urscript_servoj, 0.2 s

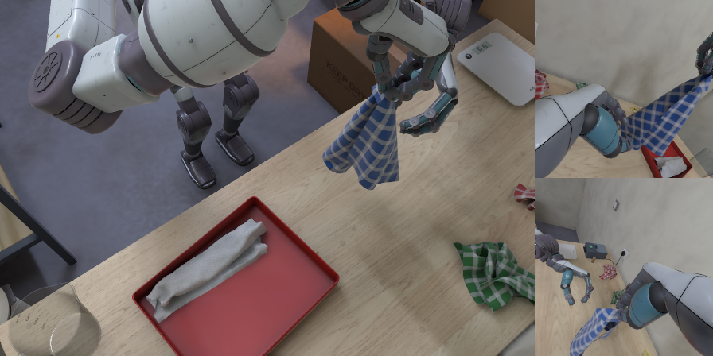R joints 116 31 -53 89 80 -89 9, 796 -49 1265, 0 0 -100, 70 72 0, 0, tips 21 47 153, 31 64 155, 6 58 153. L joints 87 57 -64 111 79 -24 71, 756 75 1051, -1 -91 -40, -100 1 0, 24, tips 22 -36 153, 30 -80 154, 6 -80 154. Torso joints 429. Base. Camera 1067 -472 1790, -41 29 -87, 58 81 0
servoj([2.0165, 0.5325, -0.9301, 1.5544, 1.3971, -1.5477, 0.1542]) # right
rq_move(255) # right
set_thumb([0.021, 0.047, 0.153]) # right
set_index([0.031, 0.064, 0.155]) # right
set_middle([0.006, 0.058, 0.153]) # right
servoj([1.5109, 0.9988, -1.1125, 1.9327, 1.3756, -0.4178, 1.2306]) # left
rq_move(203) # left
set_thumb([0.022, -0.036, 0.153]) # left
set_index([0.030, -0.080, 0.154]) # left
set_middle([0.006, -0.080, 0.154]) # left
set_torso([0.429])
set_base([0.000, 0.000, 0.0000])

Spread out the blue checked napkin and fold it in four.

servoj([2.0145, 0.5183, -0.9116, 1.5129, 1.4503, -1.5539, 0.0362]) # right
set_thumb([0.025, 0.081, 0.138]) # right
set_index([0.028, 0.038, 0.143]) # right
set_middle([0.007, 0.050, 0.148]) # right
servoj([1.5056, 0.9574, -1.1108, 1.9294, 1.3117, -0.4311, 1.2797]) # left
set_thumb([0.021, -0.036, 0.154]) # left
set_index([0.030, -0.080, 0.155]) # left
set_base([0.000, 0.000, 0.0002])
